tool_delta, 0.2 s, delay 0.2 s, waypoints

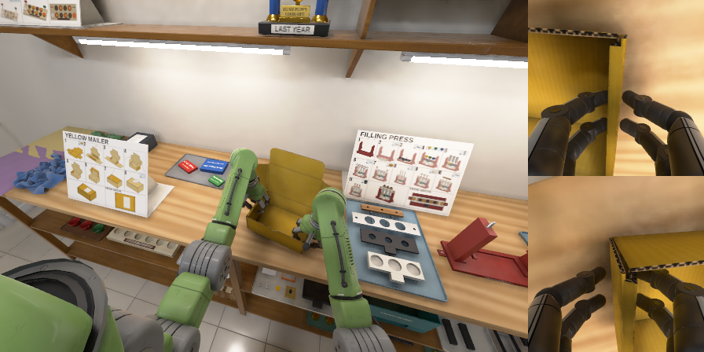R 158 650 390, -5 98 20, -87 -14 48, 30, tips 18 -18 146, 18 28 147, -18 28 147, -18 -20 146. L -26 629 520, 16 98 8, -89 10 44, 10, tips 18 14 146, 18 -13 146, -18 -14 147, -18 13 145. Base. Camera 680, 0 66 75, 100 0 0

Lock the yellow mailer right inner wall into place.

R500500501500500500492t500508500i500499500m500499499r500507500 L499500500500500498538t500519500i500480501m500481499r500520501 B500500500
